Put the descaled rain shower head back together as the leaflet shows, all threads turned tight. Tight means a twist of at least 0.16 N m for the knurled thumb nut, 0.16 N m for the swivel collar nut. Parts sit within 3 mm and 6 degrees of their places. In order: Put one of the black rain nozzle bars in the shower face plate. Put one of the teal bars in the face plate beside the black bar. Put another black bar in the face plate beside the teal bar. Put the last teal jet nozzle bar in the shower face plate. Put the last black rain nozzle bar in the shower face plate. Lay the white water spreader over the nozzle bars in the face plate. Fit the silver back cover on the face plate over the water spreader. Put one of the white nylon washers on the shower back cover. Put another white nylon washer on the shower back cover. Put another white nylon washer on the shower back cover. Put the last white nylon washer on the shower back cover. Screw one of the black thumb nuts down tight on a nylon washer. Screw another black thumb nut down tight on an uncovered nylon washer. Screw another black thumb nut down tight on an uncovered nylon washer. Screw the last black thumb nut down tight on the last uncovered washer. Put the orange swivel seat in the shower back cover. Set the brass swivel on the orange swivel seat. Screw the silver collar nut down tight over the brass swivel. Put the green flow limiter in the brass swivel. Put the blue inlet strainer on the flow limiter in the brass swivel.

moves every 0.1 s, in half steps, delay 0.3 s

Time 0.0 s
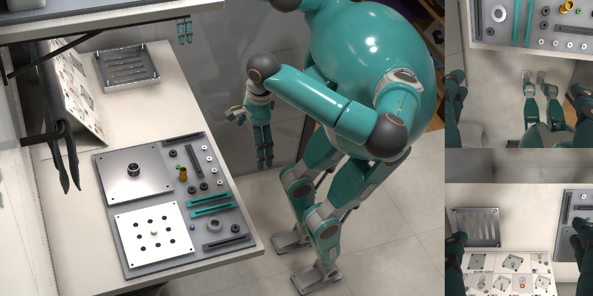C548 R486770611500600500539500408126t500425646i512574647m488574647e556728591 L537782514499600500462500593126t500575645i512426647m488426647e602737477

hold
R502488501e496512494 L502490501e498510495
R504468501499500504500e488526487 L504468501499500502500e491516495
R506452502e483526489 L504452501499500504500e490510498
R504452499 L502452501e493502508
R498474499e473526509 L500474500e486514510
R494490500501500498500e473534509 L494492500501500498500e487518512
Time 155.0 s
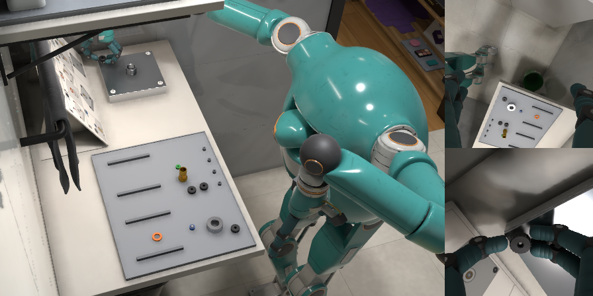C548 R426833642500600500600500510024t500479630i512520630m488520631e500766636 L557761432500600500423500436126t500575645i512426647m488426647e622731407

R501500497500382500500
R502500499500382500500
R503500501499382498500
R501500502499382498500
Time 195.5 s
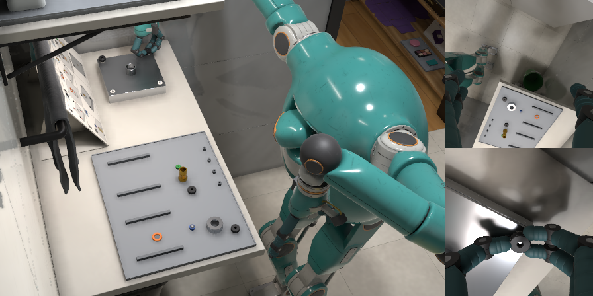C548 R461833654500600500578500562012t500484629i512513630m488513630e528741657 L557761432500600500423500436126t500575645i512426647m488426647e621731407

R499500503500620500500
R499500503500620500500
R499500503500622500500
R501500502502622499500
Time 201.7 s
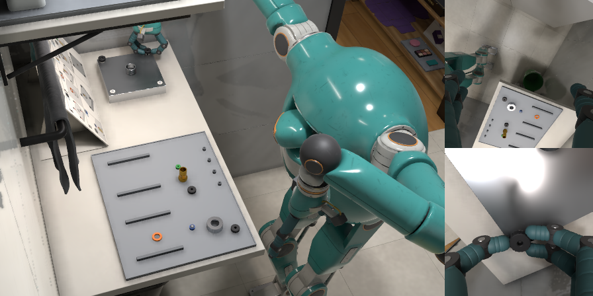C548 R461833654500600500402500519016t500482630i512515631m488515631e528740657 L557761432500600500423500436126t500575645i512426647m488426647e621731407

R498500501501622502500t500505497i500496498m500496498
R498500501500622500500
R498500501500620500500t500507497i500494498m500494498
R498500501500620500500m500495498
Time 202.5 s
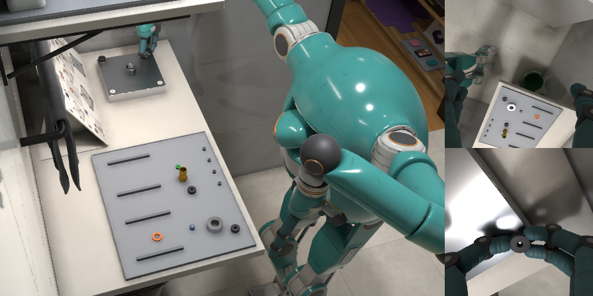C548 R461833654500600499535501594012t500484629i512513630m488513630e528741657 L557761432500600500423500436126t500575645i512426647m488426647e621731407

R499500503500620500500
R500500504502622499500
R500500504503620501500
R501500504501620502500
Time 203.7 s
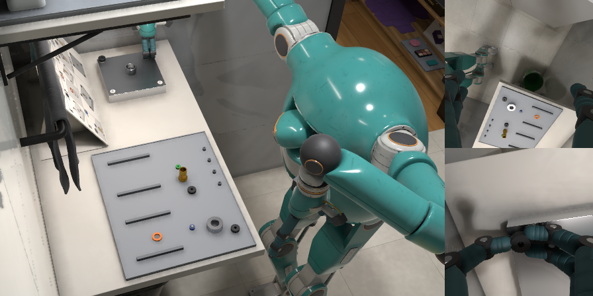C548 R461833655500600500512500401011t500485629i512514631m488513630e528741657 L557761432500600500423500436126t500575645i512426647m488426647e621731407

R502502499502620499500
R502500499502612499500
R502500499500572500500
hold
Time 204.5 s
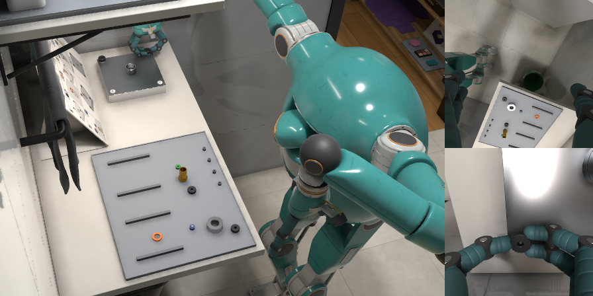C548 R461833655500600500407500463011t500485629i512514631m488513630e528741657 L557761432500600500423500436126t500575645i512426647m488426647e621731407

R500500500500496500500t500502499i500498499m500498499
R501500502500496500500t500499500i500501500m500501500
R501500502500494500500t500498500i500502500m500502500
R500502500500492500500t500497500i500503500m500503500
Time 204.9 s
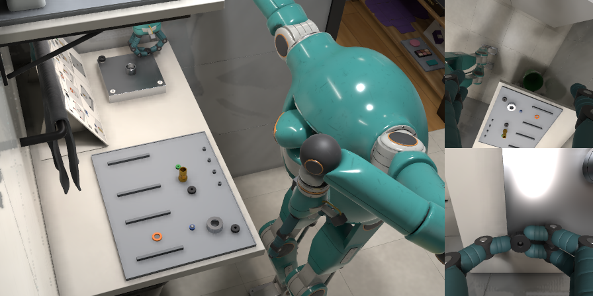C548 R461833655500600500407500462012t500484629i512514631m488513630e528741657 L557761432500600500423500436126t500575645i512426647m488426647e621731407

R500502500500482500500t500496500i500504500m500504500
R500500500500442500500i500505500m500505500
R498498501498404501500m500504500
R498498501498386501500i500501500m500502500
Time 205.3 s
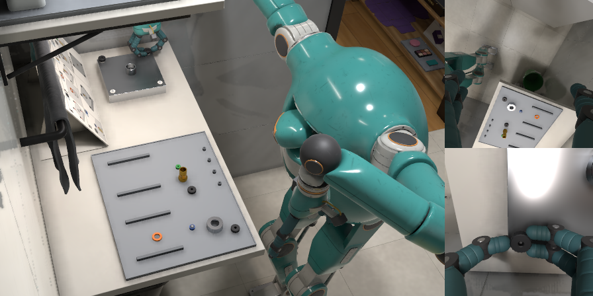C548 R461833655500600500411500455019t500481629i512517631m488516630e528741657 L557761432500600500423500436126t500575645i512426647m488426647e621731407

R498500501500382500500
R498500501500380500500
R498500501499380498500
R498500501500380500500
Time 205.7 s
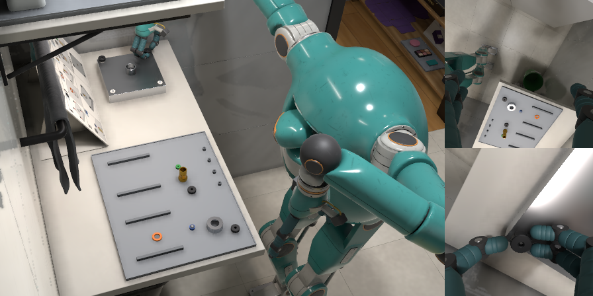C548 R461833655500600500457500409024t500479629i512520631m488520630e528740657 L557761432500600500423500436126t500575645i512426647m488426647e621731407

R497500499500380500500
R499500498499380498500
R499500498499380498500
R499500498500382500500
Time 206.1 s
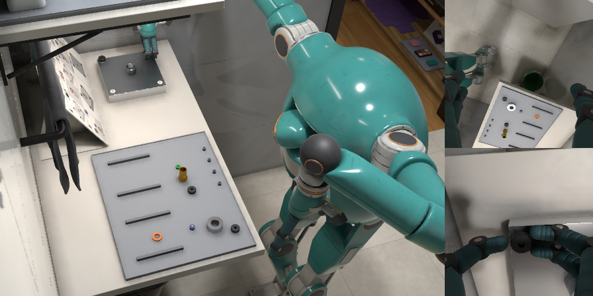C548 R461833655500600500543500410024t500479629i512520631m488520630e528741657 L557761432500600500423500436126t500575645i512426647m488426647e621731407

R499500498500382500500
R499500498500380500500
R499500498499380498500
R502498499499380498500
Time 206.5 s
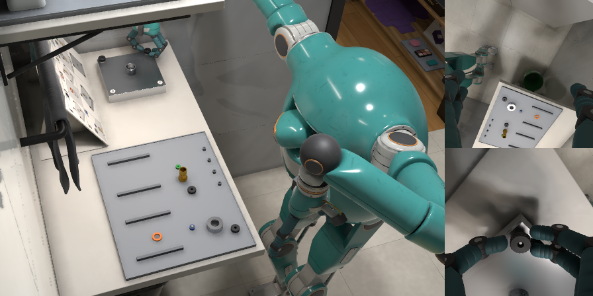C548 R460833655500600500597500476024t500479629i512520631m488520630e528741657 L557761432500600500423500436126t500575645i512426647m488426647e621731407

R502500499498380501500
R502500499498380501500
R502500499500380500500
R502500499500382500500
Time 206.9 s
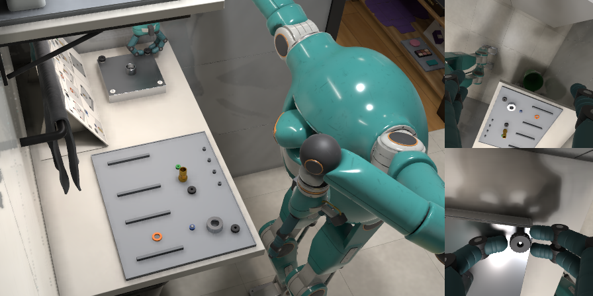C548 R461833654500600500573500568024t500479629i512520631m488520630e528741657 L557761432500600500423500436126t500575645i512426647m488426647e621731407

R502500499500382500500
R502500499499382498500
R500500500499380498500
R501500502500380500500
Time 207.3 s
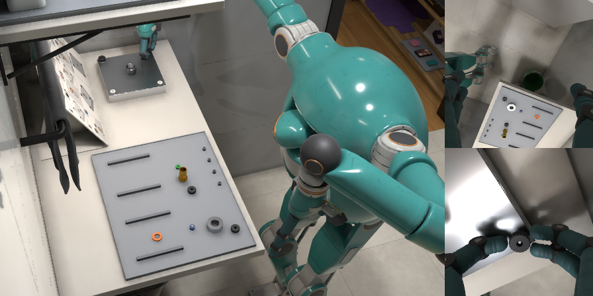C548 R461833654500600500505500600024t500479629i512520631m488520630e528741657 L557761432500600500423500436126t500575645i512426647m488426647e621731407

R501500502500380500500
R503498501499380498500
R501500502499388498500
R501500502500428500500
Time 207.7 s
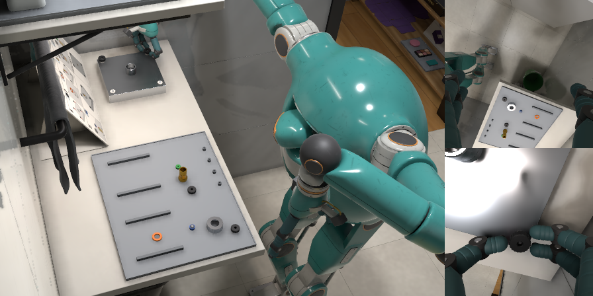C548 R461833654500600500426500568024t500479629i512520631m488520630e528740657 L557761432500600500423500436126t500575645i512426647m488426647e621731407

hold
R500500500500496500500
hold
Rt500505500i500496500m500496500
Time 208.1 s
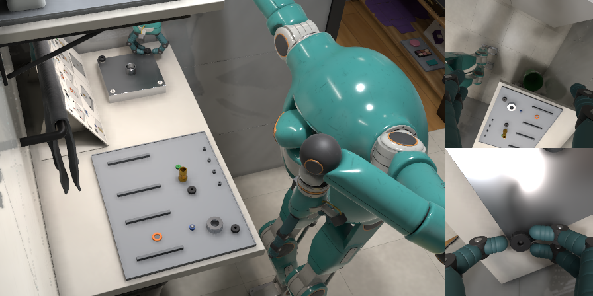C548 R461833655500600500400500509024t500479629i512520631m488520630e528740657 L557761432500600500423500436126t500575645i512426647m488426647e621731407

R500500500500502500500t500506500i500495500m500495500
R500500500500504500500i500495500
R500500500500506500500t500498500i500495500m500495500
R500500500500514500500t500500499i500498499m500498499
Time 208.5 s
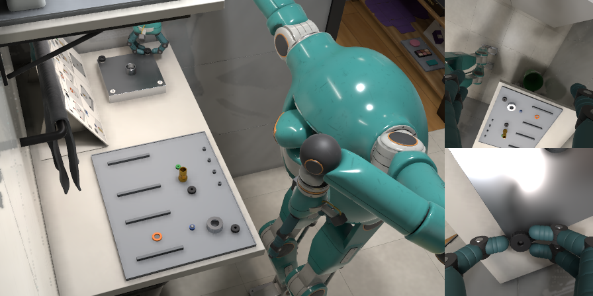C548 R461833655500600500400500510018t500482629i512517631m488517630e528740657 L557761432500600500423500436126t500575645i512426647m488426647e621731407

R500500500500552500500t500507496i500494496m500494497
R499500498500594500500t500513492i500490494m500491494
R499500498500614500500t500513492i500490494m500490495
R497498499501618502500t500512494i500490495
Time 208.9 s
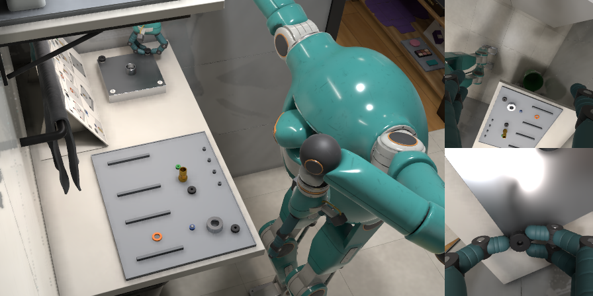C548 R461833654500600500402500519016t500482629i512515631m488515631e528740657 L557761432500600500423500436126t500575645i512426647m488426647e621731407

R498498501501620502500t500513493i500489495m500490496
R498498501501620502500
R498498501500622500500
R498498501500622500500
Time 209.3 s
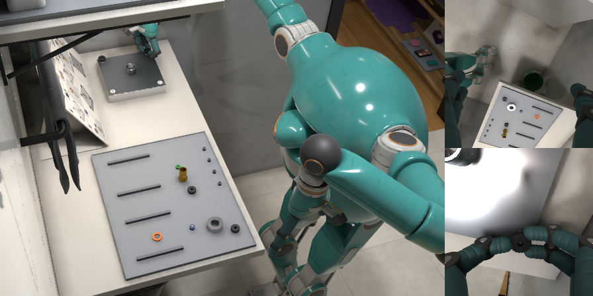C548 R461833654500600500448500586011t500485628i512513630m488513629e528741657 L557761432500600500423500436126t500575645i512426647m488426647e621731407

R498500501500622500500
R499500503500620500500
R499500503500620500500
R499500503502620499500
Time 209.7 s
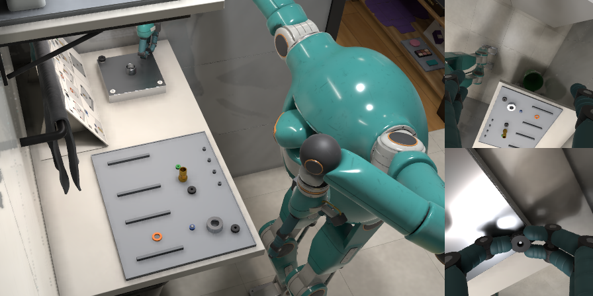C548 R461833654500600500545500589011t500485628i512513630m488513630e528741657 L557761432500600500423500436126t500575645i512426647m488426647e621731407

R499500503502620499500
R501500504501622502500
R501500504501620502500
R501500504500622500500
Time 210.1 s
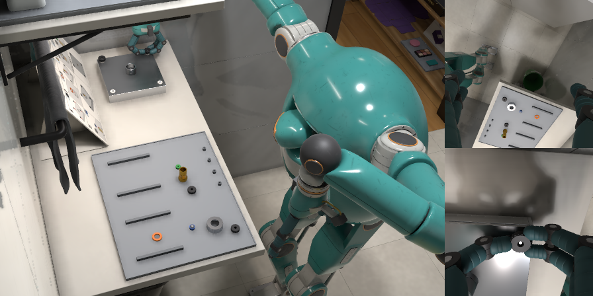C548 R460833654500600500594500533011t500485628i512513630m488513630e528742657 L557761432500600500423500436126t500575645i512426647m488426647e621731407

R501500502500620500500
R501500502500622500500
R503500501500620500500
R503500501500620500500
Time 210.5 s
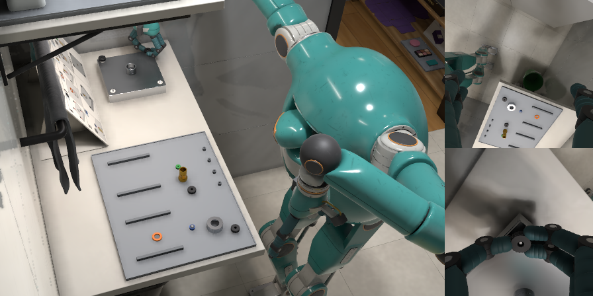C548 R460833655500600500585500447010t500485628i512513630m488513630e528741657 L557761432500600500423500436126t500575645i512426647m488426647e621731407

R502500499502620499500
R502500499502620499500
R502500499501620502500
R502500499501620502500
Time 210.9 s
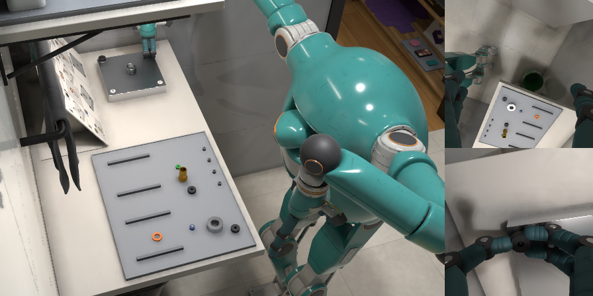C548 R461833655500600500512500401010t500485628i512513630m488513630e528741657 L557761432500600500423500436126t500575645i512426647m488426647e621731407

R501500497500622500500
R499500498500614500500
R500500500500574500500m500489494
R498500501501530502500
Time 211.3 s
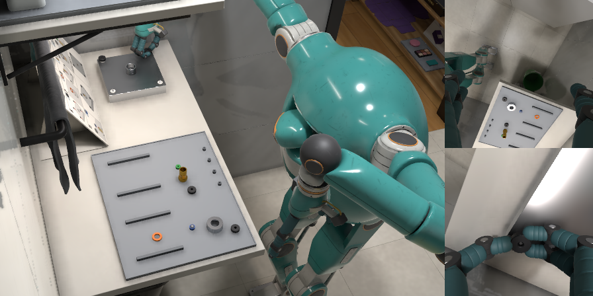C548 R461833655500600500432500427010t500485628i512512630m488513630e528740657 L557761432500600500423500436126t500575645i512426647m488426647e621731407

R500500500500486500500
hold
hold
hold
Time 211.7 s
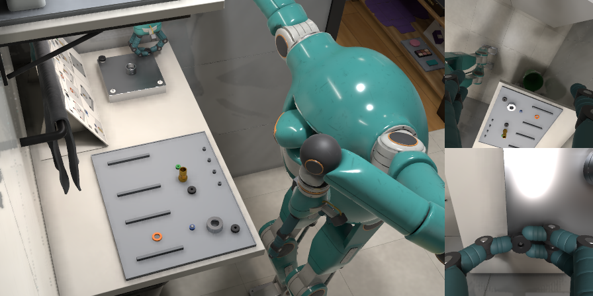C548 R462833655500600500408500461010t500485628i512512630m488514630e528740657 L557761432500600500423500436126t500575645i512426647m488426647e621731407

hold
hold
hold
R500500500500514500500
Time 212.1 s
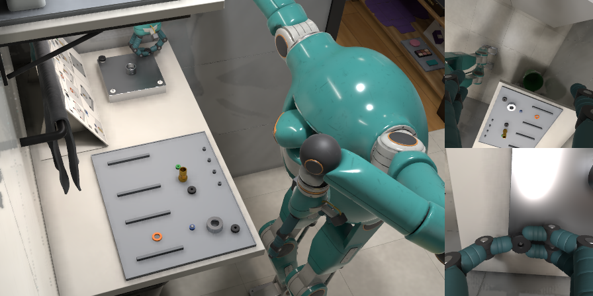C548 R462833655500600500411500454010t500485628i512512630m488514630e528740657 L557761432500600500423500436126t500575645i512426647m488426647e621731407

R500502500500526500500
R500502500500520500500
hold
hold
Rt500509495i500494497m500490496
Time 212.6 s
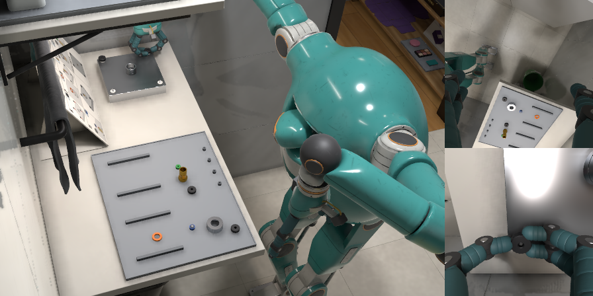C548 R462833655500600500406500465011t500485628i512512630m488514630e528740657 L557761432500600500423500436126t500575645i512426647m488426647e621731407

Rt500503499i500498499m500496499
Rt500499500i500501500m500501500
Rt500498500i500502500m500502500
Rt500497500i500503500m500503500
R499498503t500497500i500505500m500504500
R499484503t500496500i500507500m500504500
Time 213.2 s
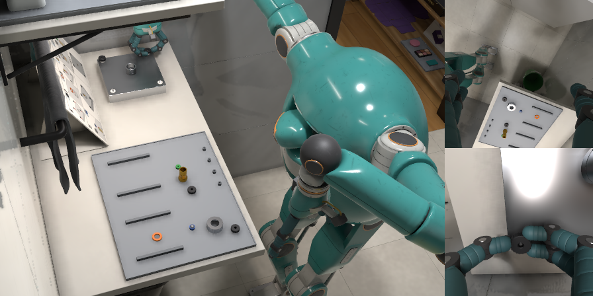C548 R462833654500600500406500465014t500483629i512512630m488516630e528740657 L557761432500600500423500436126t500575645i512426647m488426647e621731407

R500468496500498500500t500498500i500507500m500502500
R509462467500476500500i500505500
R519464433500448500500i500502501
R528472406500424500500i500499501
